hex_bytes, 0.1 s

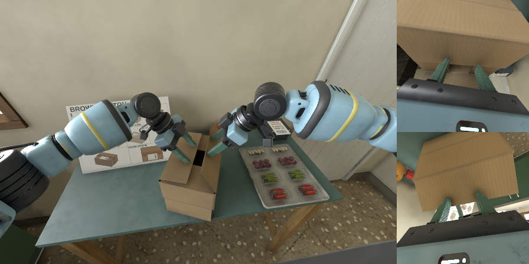R 51 361 367, -55 82 15, -25 1 -97, 60. L -32 409 385, 56 83 -5, 26 -11 96, 60. Base. Head -9 40. Camera 620, 0 64 76, 100 0 0

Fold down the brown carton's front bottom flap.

7E57FB86D800800800755800800800800800800735800800800800800
